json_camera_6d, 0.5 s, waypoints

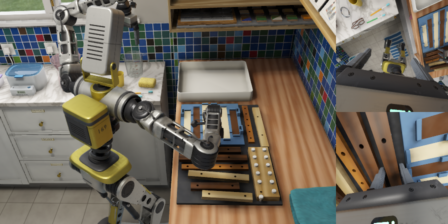R 202 168 1590, 6 80 60, 6 -60 80, 41. L -188 -341 1641, 6 80 60, 78 34 -52, 110. Base. Camera 1132, -6 -80 -60
{"right": {"position": [0.202, 0.168, 1.590], "rotation": [-0.996, 0.005, 0.085, 0.064, -0.602, 0.796], "gripper": 0.041}, "left": {"position": [-0.188, -0.341, 1.641], "rotation": [0.618, -0.501, 0.606, 0.784, 0.337, -0.521], "gripper": 0.110}, "base": [0.000, 0.000, 0.000]}

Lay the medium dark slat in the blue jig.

{"right": {"position": [0.201, 0.157, 1.585], "rotation": [-0.996, 0.000, 0.092, 0.073, -0.602, 0.795], "gripper": 0.001}, "left": {"position": [-0.188, -0.341, 1.641], "rotation": [0.618, -0.501, 0.606, 0.784, 0.337, -0.521], "gripper": 0.110}, "base": [0.000, 0.000, 0.000]}
